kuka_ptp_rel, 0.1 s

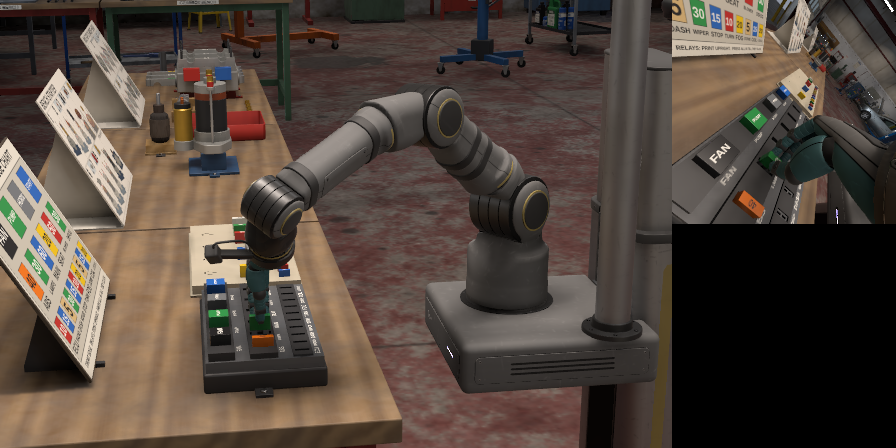R joints -36 42 4 68 -32 96 134, 470 201 61, 2 -3 -100, 0 -100 3, 4, tips 13 30 104, 20 47 105, 5 47 105. Torso joints 443. Base. Camera 534 1672 628, -11 -95 -29, -99 12 -1

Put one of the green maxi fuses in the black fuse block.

GRIP(0.0)
